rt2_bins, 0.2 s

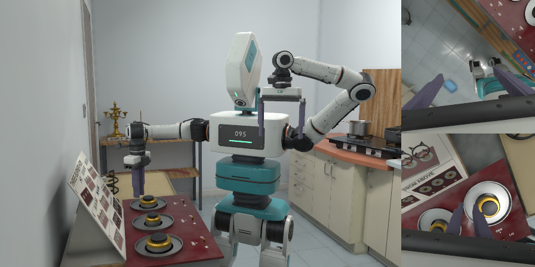R 397 -347 145, 1 0 -100, -100 -6 -1, 24. L 286 200 416, 0 1 -100, 0 -100 -1, 128. Base. Camera 1514 491 638, -88 -44 -18, -44 90 -1

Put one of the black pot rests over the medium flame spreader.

0 104 99 126 128 129 125 208 128 128 128 128 128 128 0 128 128 128
